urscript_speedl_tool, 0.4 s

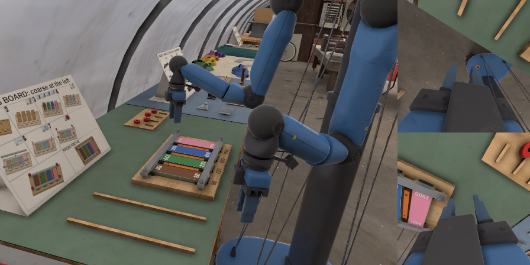R -61 449 1227, 0 100 0, -41 0 91, 46. L 148 435 593, -5 100 -3, -8 3 100, 32. Base. Camera 530, 3 38 92, 100 -9 0

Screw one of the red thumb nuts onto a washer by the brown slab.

speedl(in_tool([0.169, 0.222, 0.002, 0.02, -0.01, -0.36]), a=5) # right
rq_move(131) # right
speedl(in_tool([0.000, 0.000, 0.000, 0.00, 0.00, 0.00]), a=5) # left
rq_move(167) # left
set_base([0.000, 0.000, 0.000])
